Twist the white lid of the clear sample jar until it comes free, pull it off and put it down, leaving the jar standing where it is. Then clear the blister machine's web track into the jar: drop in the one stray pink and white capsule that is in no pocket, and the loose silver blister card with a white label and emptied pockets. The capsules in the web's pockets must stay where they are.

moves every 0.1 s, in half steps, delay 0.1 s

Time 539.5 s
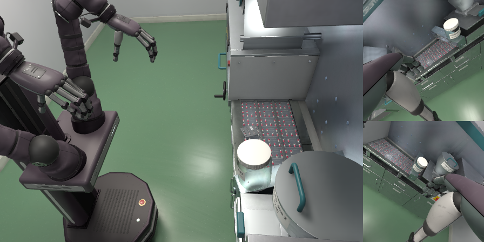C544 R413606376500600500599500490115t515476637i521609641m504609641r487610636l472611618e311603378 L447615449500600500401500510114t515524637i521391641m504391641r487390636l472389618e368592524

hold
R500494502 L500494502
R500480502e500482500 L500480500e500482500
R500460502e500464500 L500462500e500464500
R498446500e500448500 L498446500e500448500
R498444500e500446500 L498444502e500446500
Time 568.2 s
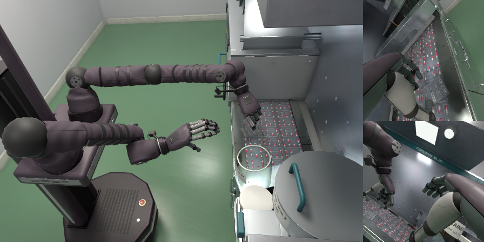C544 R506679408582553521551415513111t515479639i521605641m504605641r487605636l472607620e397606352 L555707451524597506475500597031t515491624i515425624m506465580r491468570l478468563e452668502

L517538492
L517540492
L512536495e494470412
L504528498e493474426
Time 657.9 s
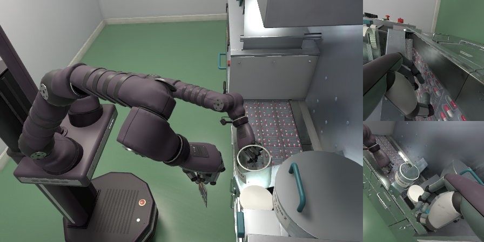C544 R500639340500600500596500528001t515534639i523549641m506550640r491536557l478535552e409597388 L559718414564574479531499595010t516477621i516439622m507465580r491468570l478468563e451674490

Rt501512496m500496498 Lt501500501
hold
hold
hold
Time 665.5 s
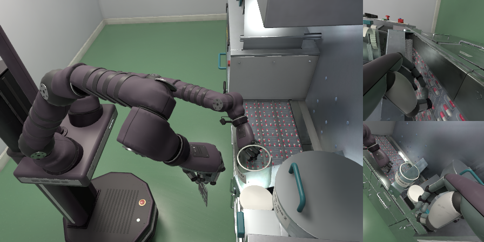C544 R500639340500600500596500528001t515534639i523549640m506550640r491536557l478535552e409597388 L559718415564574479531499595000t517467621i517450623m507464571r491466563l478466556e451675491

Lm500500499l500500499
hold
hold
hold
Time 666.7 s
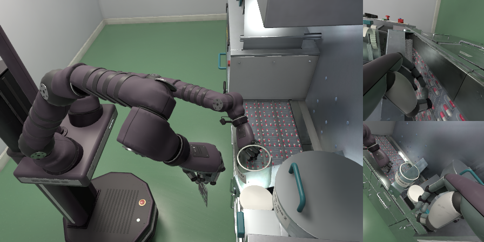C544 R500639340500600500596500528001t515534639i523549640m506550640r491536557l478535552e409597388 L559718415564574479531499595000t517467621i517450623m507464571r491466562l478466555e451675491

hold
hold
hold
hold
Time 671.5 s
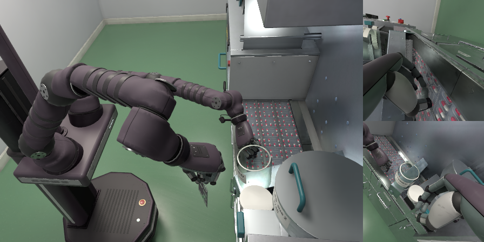C544 R500639340500600500596500528001t515534639i523549640m506550640r491536557l478535552e409597388 L558716417564574479531499595000t517466621i517450623m507465571r491466563l478466557e451675495

L496484500t500498500
L496488502
hold
hold
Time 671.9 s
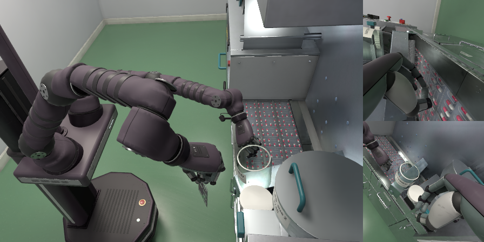C544 R500639340500600500596500528001t515534639i523549640m506550640r491536557l478535552e409597388 L558714417564574479531499595000t517466621i517450623m507465571r491466563l478466557e451674495

hold
hold
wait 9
L494478499500498498500
L492454497500496496500
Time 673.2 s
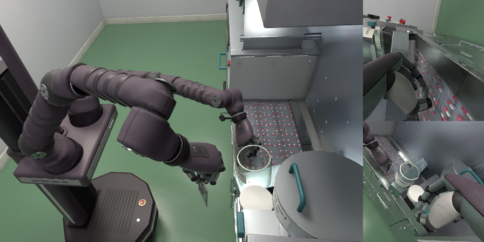C544 R500639340500600500596500528001t515534639i523549640m506550640r491536557l478535552e409597388 L558714417564574480531499595000t517466621i517450623m507465571r491466563l478466557e451674496

L488422495499494494500
L484402495497494494500e502470526
L481388492497492492500e502466524
L481382490497492492500
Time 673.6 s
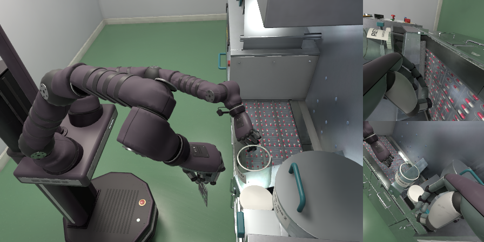C544 R500639340500600500596500528001t515534639i523549640m506550640r491536557l478535552e409597388 L556698416567572481528499596000t517466621i517450623m507465571r491466563l478466557e452669501

L481380492497490492500
L481378490497490492500
L481378490497490490500e498446504
L480380484497492490500e497452492
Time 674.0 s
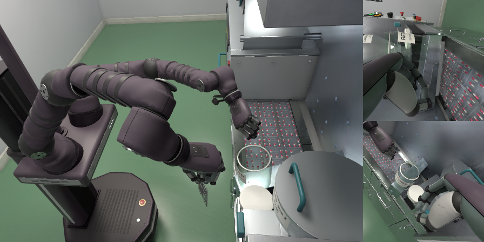C544 R500639340500600500596500528001t515534639i523549640m506550640r491536557l478535552e409597388 L554677414572568485522499598000t517466621i517450623m507465571r491466563l478466557e451659504

L477386472497492490500e496452482
L474392456497492490500e495450470
L470406438499490490500e496452452
L469424424499490492500
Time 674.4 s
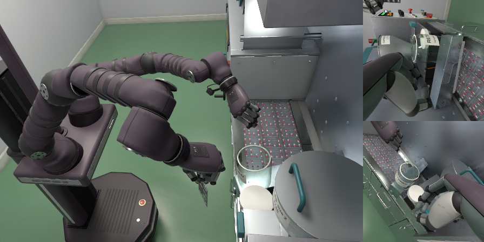C544 R500639340500600500596500528001t515534639i523549640m506550640r491536557l478535552e409597388 L550658407576563488517499599000t517466621i517450623m507465571r491466563l478466557e451650500

L466444413499492494500
L467456404497494494500
L467464401497494492500e489482417
L467472401497494492500e486488413
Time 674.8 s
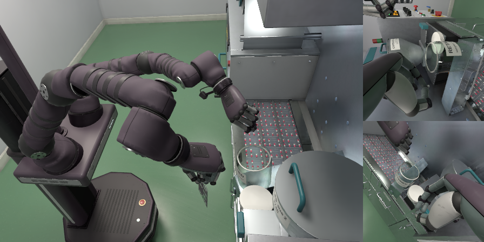C544 R500639340500600500596500528001t515534639i523549640m506550640r491536557l478535552e409597388 L545650391579561491512500599000t517466621i517450623m507465571r491466563l478466557e449644488

L472488408e483496417
L477502422500496496500e483502425
L482520437
L488528451
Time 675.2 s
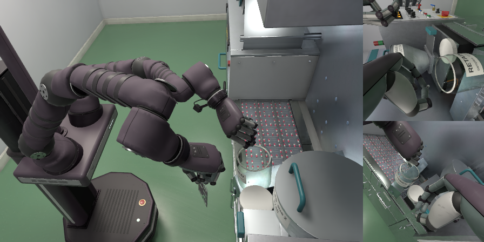C544 R500639340500600500596499528001t515534639i523549640m506550640r491536557l478535552e409597388 L541649376580559492509500600000t517466621i517450623m507465571r491466563l478466557e446644475

L493534470
L495532484
L496522496
hold
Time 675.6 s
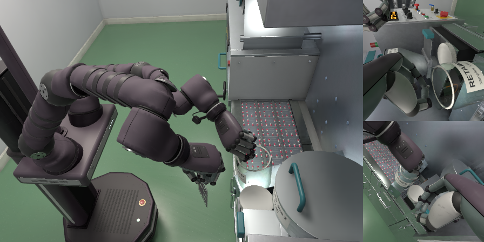C544 R500639340500600500596500528001t515534639i523549640m506550640r491536557l478535552e409597388 L540655371581559493509500600000t517466621i517450623m507465571r491466563l478466557e446646472

L496502502
hold
hold
Ri499493497m499496499
hold
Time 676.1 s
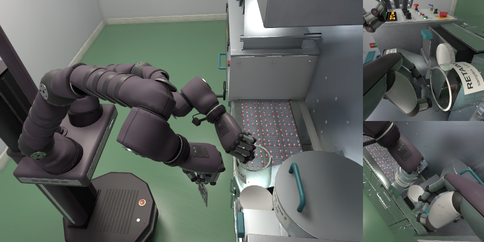C544 R500639340500600500596499528001t515534639i523549640m506551640r491536557l478535552e409597388 L540656371581559493509500600000t517466621i517450623m507465571r491466563l478466557e446647472

L499498506
hold
hold
hold
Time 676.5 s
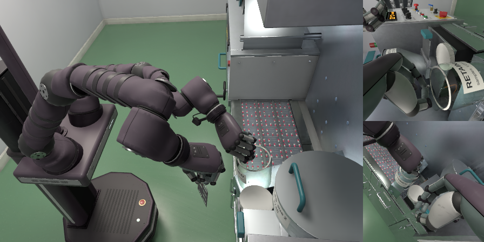C544 R500639340500600500596500528001t515534639i524549640m505551641r491536557l478535552e409597388 L541656372581559493509500600000t517466621i517450623m507465571r491466563l478466557e446647472

hold
Lt500499499i500501499
Lt500501500i500501500
Lt500502500i500498500
Lt499505501i499495500
Lt499510501i499488500m500500502r500501502l500501502
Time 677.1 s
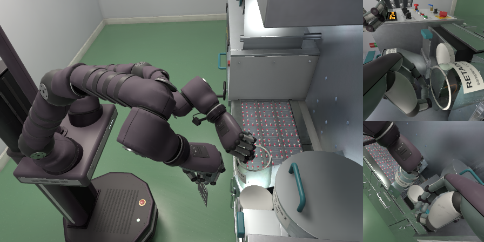C544 R500639340500600500596500528001t515534639i524549640m505551641r491536557l478535552e409597388 L541656372581559493509500600000t517466621i517450623m507465571r491466563l478466557e446647472

Lt499510500m500500503r500502505l500501503
Lm499501506r500502505l500501504
Lm499500506r500501504l500501503
Lr500500503l500501502
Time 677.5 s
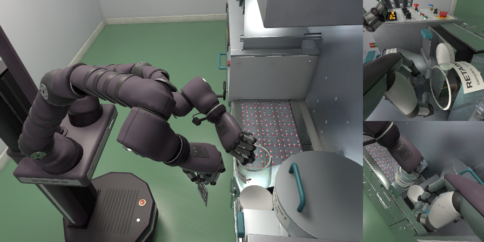C544 R500639340500600500596500528001t515534639i524549640m505551641r491536557l478535552e409597388 L541656372581559493509500600011t516477621i516438623m507465576r491468568l478468561e446647473

Lm500500502
L496496502m500500501l500500501
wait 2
L498496504
L497488512
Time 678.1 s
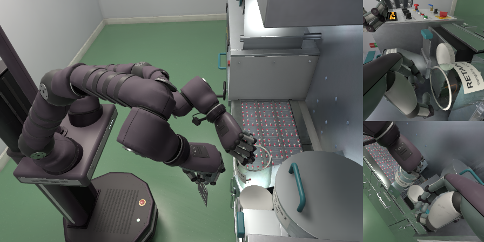C544 R500639340500600500596499528001t515534639i524549640m505551641r491536557l478535552e409597388 L540655372581559493509500600011t516477621i516438623m506465579r491468570l478468562e446647472

L494472529
Rm500495497 L489456553
L483446578498498502500e513482577
R505494512500502498500 L474452597497494506500e514486595
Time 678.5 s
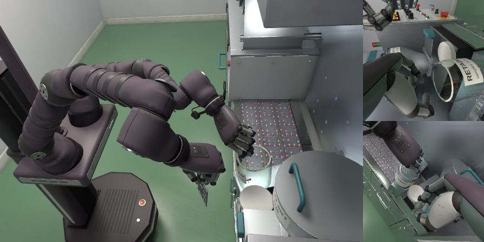C544 R500639340500600500596500528001t515534639i524549640m506550640r491536557l478535552e409597388 L540651377581559493509500600011t516477621i516438623m506465579r491467570l478468562e447645477

R518488526500504496500 L463466608495490512500e513492605
R538480545501506492500 L456482612493486517500e508496614
R556470563501510490500 L452496613494482519500e502500612
R569466574501512488500 L450504613494480521500e496504609
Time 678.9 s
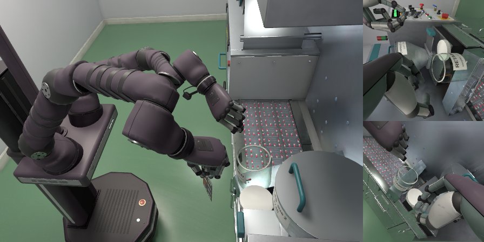C544 R506636346504600501597496525001t515534639i524549640m506550640r491536557l478535552e410598391 L533646398576565496502504600011t516477621i516438623m506465579r491467570l478468562e449643500

R575466582501512486500 L448506613494480521500
R580474583501510486500 L448506613492482521500
R582484585501510488500 L448506613492482521500e479502602
R581498581 L450508611492482521500e476506594
